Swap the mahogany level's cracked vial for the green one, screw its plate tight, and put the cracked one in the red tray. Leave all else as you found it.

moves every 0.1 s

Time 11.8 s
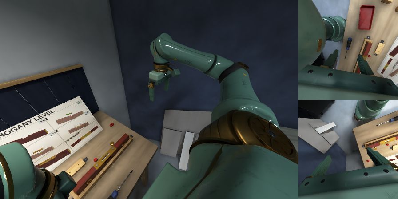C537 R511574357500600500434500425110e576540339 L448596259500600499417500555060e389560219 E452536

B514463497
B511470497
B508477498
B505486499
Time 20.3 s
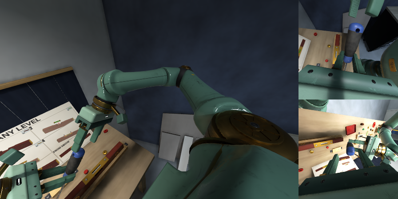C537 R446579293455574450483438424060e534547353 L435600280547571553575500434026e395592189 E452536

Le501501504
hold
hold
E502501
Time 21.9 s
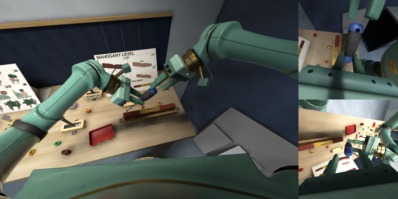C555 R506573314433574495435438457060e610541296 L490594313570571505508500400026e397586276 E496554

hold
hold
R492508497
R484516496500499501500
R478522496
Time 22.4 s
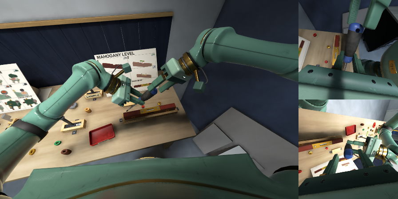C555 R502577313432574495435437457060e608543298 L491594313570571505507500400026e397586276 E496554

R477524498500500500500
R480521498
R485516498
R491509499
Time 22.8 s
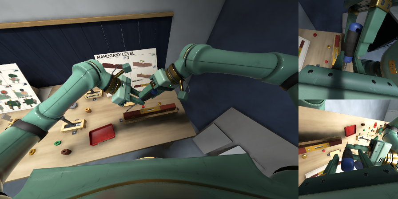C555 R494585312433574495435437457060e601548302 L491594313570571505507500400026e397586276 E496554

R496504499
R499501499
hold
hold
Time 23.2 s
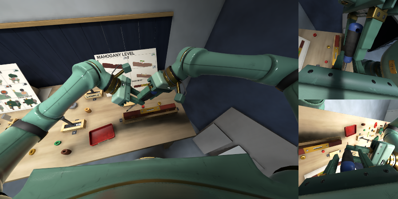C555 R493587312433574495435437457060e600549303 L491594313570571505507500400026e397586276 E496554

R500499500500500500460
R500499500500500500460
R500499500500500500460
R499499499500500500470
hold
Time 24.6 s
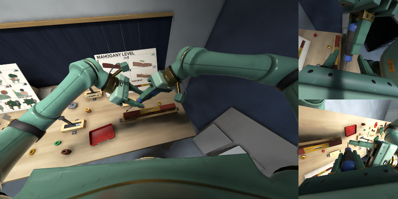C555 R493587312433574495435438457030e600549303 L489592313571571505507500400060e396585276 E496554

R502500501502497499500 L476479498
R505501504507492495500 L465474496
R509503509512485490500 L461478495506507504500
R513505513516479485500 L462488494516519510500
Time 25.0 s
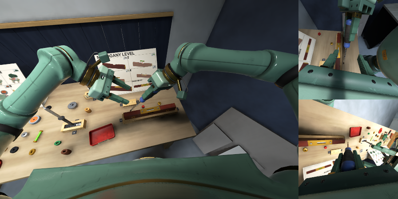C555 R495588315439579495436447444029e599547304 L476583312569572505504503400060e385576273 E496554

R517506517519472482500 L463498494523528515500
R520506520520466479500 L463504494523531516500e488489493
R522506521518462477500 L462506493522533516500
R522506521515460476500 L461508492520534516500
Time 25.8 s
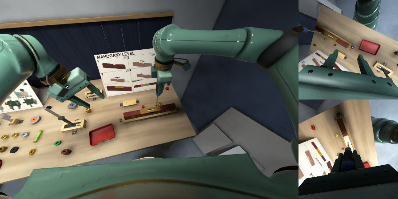C555 R511595330498600500512500401029e582536312 L442587305532595503413531462060e374566264 E496554

R506518506501493496500 L460507492510539516500
R503519502500498499500 L461506492508539516500
R501515500 L461506493507538515500
R500508499 L461506493505538515500e487483484
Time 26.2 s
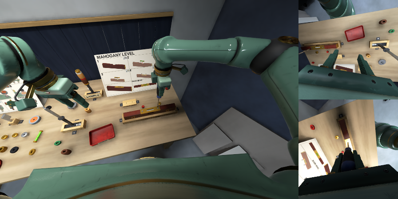C555 R512602331500600500515500401029e580540312 L425589302512599501402512519060e370564258 E496554

L467505493502533513500e489482487
R500500499 L475502495500524510500e492487490
L485501497500515506500e496493494
Le498496497
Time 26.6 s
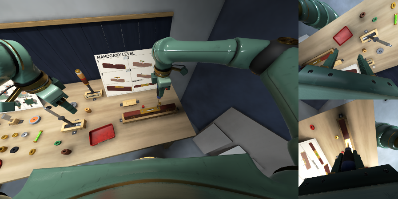C555 R512602331500600500515500401029e580541312 L416590300500600500412500548060e366558254 E496554

hold
hold
hold
R502501501
R504502502
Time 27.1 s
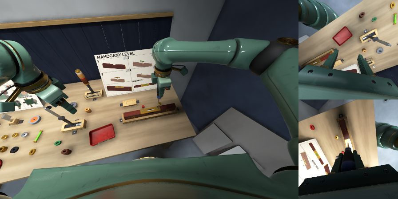C555 R512603332500600500515500401029e581541312 L416590300500600500412500548060e366558253 E496554

R504503501
R502504500
R500504499
R500503500
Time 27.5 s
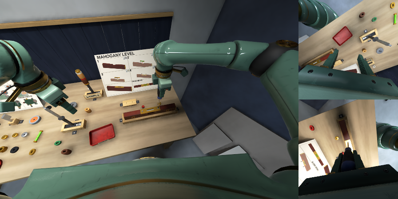C555 R513605332500600500515500401029e581543312 L416590300500600500412500548060e366558253 E496554

R500501500
hold
hold
R500501499
R500503499
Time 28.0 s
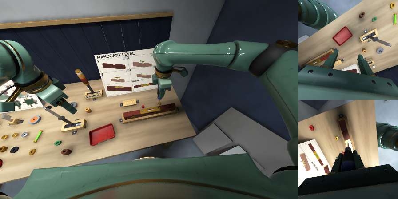C555 R513605332500600500515500401029e581543312 L416590300500600500412500548060e366558253 E496554

hold
L500500500
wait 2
R500501500
R500499500500498500500
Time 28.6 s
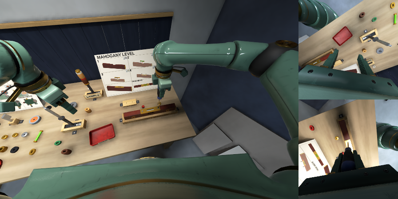C555 R513605332500600500515500401029e581543312 L416591300500600500412500548060e366558253 E496554

R500498500500486500500
R500498500500476500500
R500499500500482500500
R501500500500493500500
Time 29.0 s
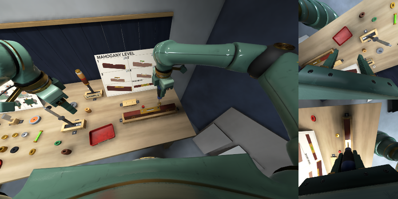C555 R513604332500600500538500408029e581544312 L416591300500600500412500548060e366558253 E496554

hold
R500500500
R500502499
R500503499
hold
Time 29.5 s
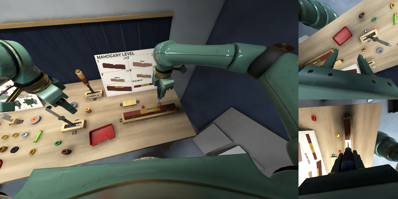C555 R513605332500600500539500408029e581545312 L416591300500600500412500548060e366558254 E496554

hold
R500503500
hold
hold
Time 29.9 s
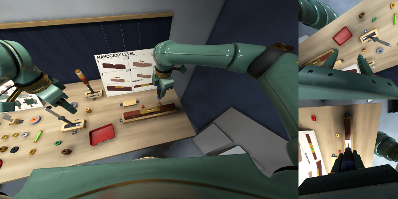C555 R513605332500600500538500408029e581544312 L416591300500600500412500548060e366558254 E496554

R500500499
R500498499
hold
hold
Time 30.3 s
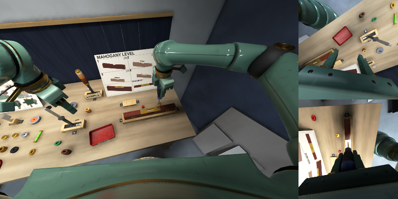C555 R513604332500600500538500408029e581544312 L416591300500600500412500548060e366558253 E496554

R500500500
R500501500
R500502500
R500503499
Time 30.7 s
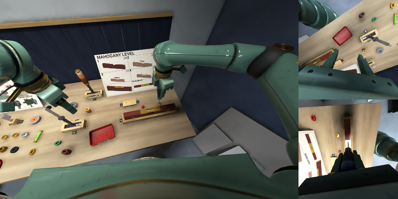C555 R513605332500600500538500408029e581545312 L416591300500600500412500548060e366558253 E496554

hold
hold
hold
R500501500499478499500
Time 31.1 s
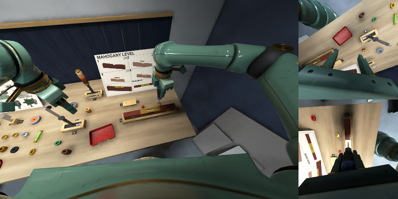C555 R513605332500600500538500408029e581545312 L416591300500600500412500548060e366558253 E496554

R500501501499456499500
R500501501499447500500
R500501500499447500500
R500501500499447500500
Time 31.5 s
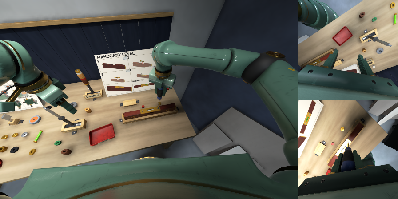C555 R513605333500600500593500462029e581550312 L416591300500600500412500548060e366558253 E496554

R499501500499447500500
R499501500499446499500e497518498
R499501499499446500500
R499501499499447500500
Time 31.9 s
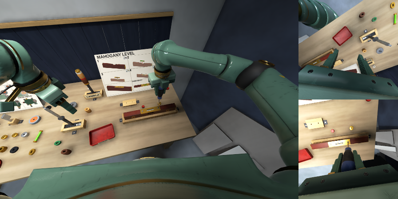C555 R512605333501600500592499539029e580556311 L416590300500600500412500548060e366558253 E496554

R498501499499447500500
R498501499499447500500
R498501499499446500500
R499501498499447500500
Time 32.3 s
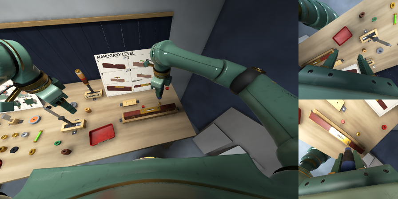C555 R512605333501600501538499593029e578561310 L416590300500600500412500548060e366558253 E496554

R499501498499446500500e495519495
R499501498499446500500
R499501498499450500500
R499501498499469500500
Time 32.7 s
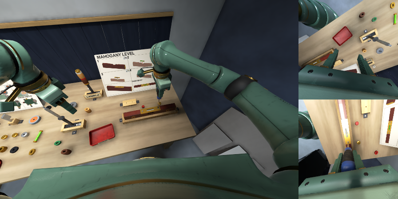C555 R511605332501600501467500594029e576567308 L416590300500600500412500548060e366558253 E496554

R500501499499488501500
R500501499
hold
R499501499500501500500
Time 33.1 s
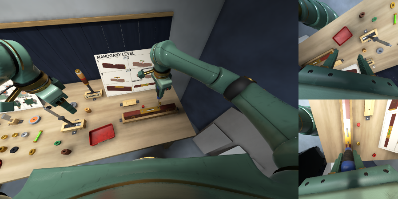C555 R511605332501600501463500593029e576568308 L416590300500600500412500548060e366558253 E496554

R499500499500504500500
R500498499500508501500
R500495499
R500492500
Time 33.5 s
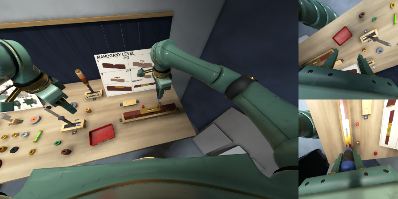C555 R511604332500600501470500595029e576567308 L416590300500600500412500548060e366558253 E496554

R498491499
R494491499500505500500
R489494498500525500500
R484497497500546500500e490485507
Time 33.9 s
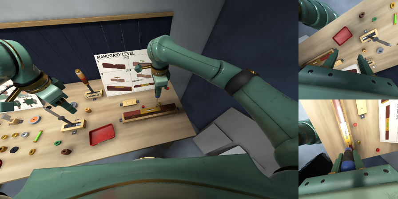C555 R509601332500600500484500599029e574563310 L416590300500600500412500548060e366558253 E496554

R481499497501556500500e488484507
R480499496501558501500e487483507
R480499496501559501500e487482506
R480499495501559501500e485481506
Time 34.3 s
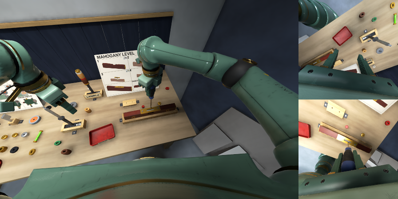C555 R499601330500600500572500569029e569556313 L416590300500600500412500548060e366558253 E496554

R480499495501559500500e484481505
R481499495501559500500
R483499495501559501500
R485499496502559501500
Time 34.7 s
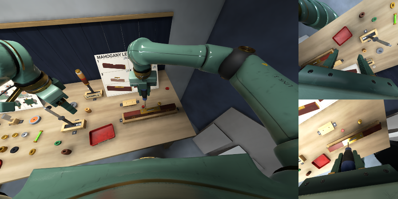C555 R492601328500600500599500490029e562548315 L416591300500600500412500548060e366558253 E496554

R488499496501558501500
R490499496501559501500
R493501497501559501500
R496503498501555500500
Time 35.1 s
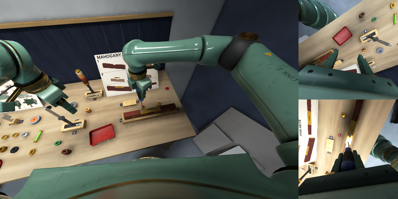C555 R488602327500600501557500418029e558540316 L416591300500600500412500548060e366558253 E496554

R499504498500535500500
R500504499
R501503500
hold
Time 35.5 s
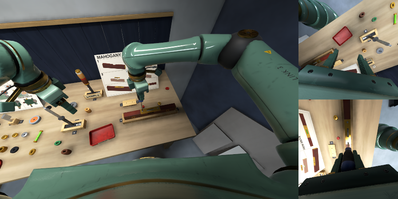C555 R487604327501600500539500408029e557538315 L416591300500600500412500548060e366558253 E496554

R500500500
R500500499
hold
hold
R500500500
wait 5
R501498499
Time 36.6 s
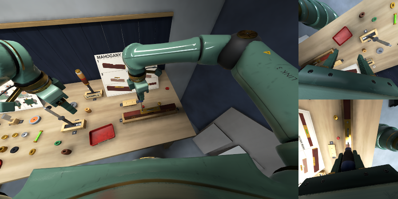C555 R487604327501600500539500408029e557539315 L416591300500600500412500548060e366558253 E496554

hold
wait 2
R500500499
R499500498
R499501498
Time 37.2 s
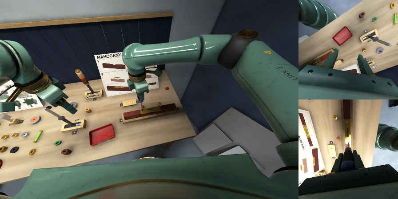C555 R487604326501600500539500408029e557538315 L416591300500600500412500548060e366558253 E496554

R500502499
R500503500
R500503500
hold
hold
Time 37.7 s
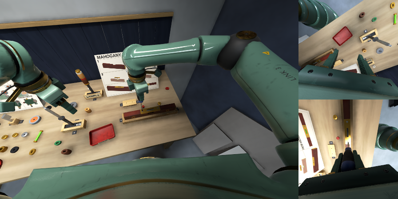C555 R487605326501600500539500408029e556539316 L416591300500600500412500548060e366558254 E496554

hold
R501500500
R501498500
hold
R500498500
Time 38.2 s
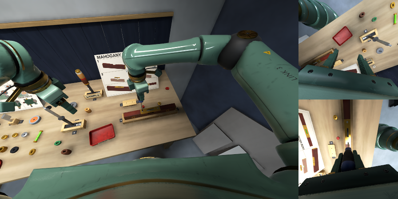C555 R487604326500600500539500408029e557539315 L416591300500600500412500548060e366558253 E496554

hold
R500500500
R500502500
R500503499
hold
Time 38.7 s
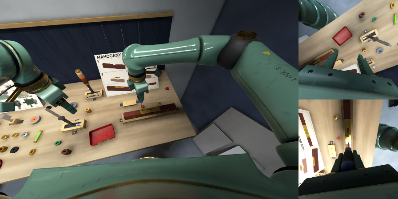C555 R487605326501600500539500408029e556539316 L416591300500600500412500548060e366558253 E496554

hold
hold
R501500500
R501498499
R500497499
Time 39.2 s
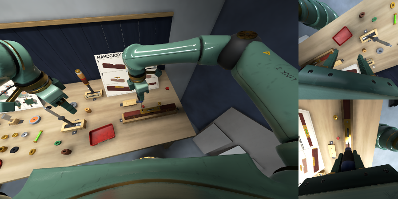C555 R487605326500600500539500408029e557539315 L416591300500600500412500548060e366558253 E496554

R500498499
hold
R500501500
R500502500
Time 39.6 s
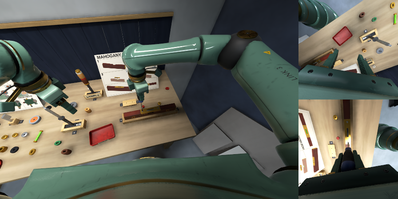C555 R487604326501600500539500408029e557539316 L416591300500600500412500548060e366558253 E496554

R500503500
hold
hold
R501500499500478500500
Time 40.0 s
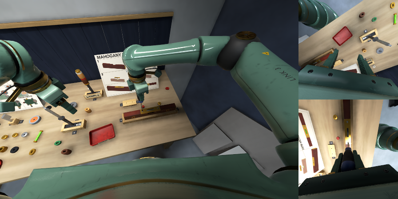C555 R487605326501600500539500408029e556539316 L416591300500600500412500548060e366558253 E496554

R500500500499456500500
R500500500499446500500
R499500500499444500500
R499500500499445500500
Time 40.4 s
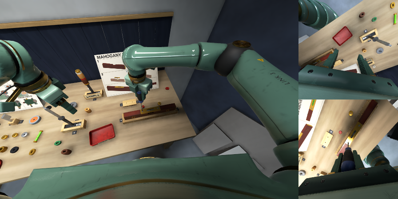C555 R487605326500600500585500447029e557545315 L416591300500600500412500548060e366558253 E496554

R499500500499445500500
R499500499499445500500
R499500499499445500500e499520497
R499500499499446500500
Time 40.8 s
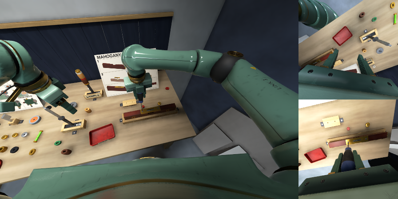C555 R487605327501600501593499536029e557552314 L416591300500600500412500548060e366558253 E496554

R499500499499446500500
R499500499499445500500
R499500498499445500500
R499500498499445500500
